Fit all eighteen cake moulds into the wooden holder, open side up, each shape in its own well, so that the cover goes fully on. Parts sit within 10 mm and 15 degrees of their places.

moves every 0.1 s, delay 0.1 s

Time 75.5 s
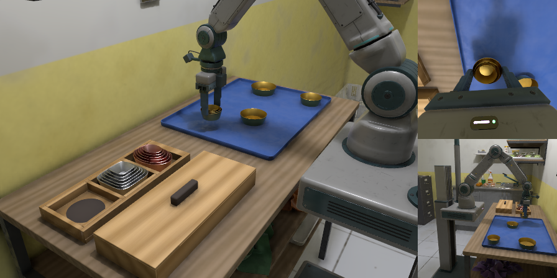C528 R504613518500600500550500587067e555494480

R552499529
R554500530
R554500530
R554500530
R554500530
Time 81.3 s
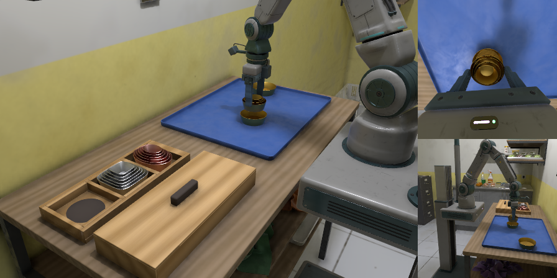C528 R538612530500600500550500587078e573487484

R500508501
R500516502
R500520501
R500519500
R500514500
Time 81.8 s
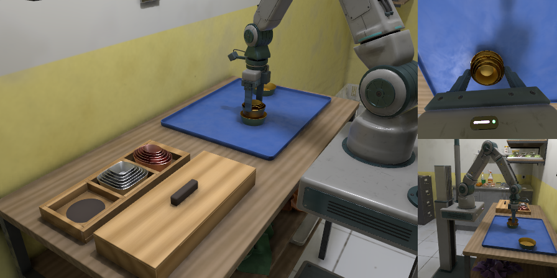C528 R538618531500600500550500587078e570490488

R500508500500500500521
hold
hold
R500500500
R500501500
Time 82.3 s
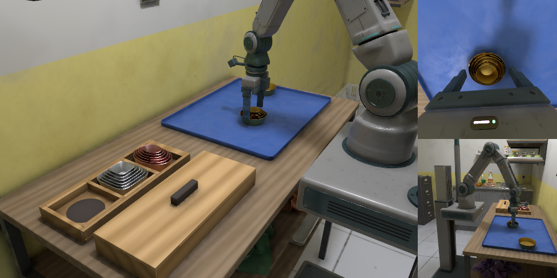C528 R538622531500600500550500587099e568492490

R500504499
R500506499
R500505499
R500502500500500500484
hold
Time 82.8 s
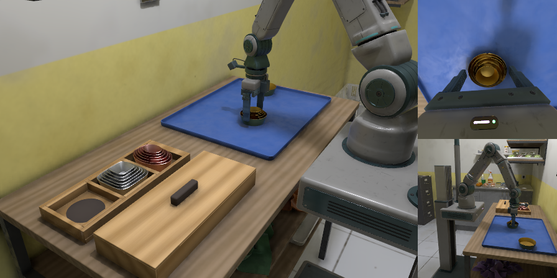C528 R538624530500600500550500587099e568493491

hold
hold
R501499500
R501494500500500500493
R500487500500500500504
R500480500
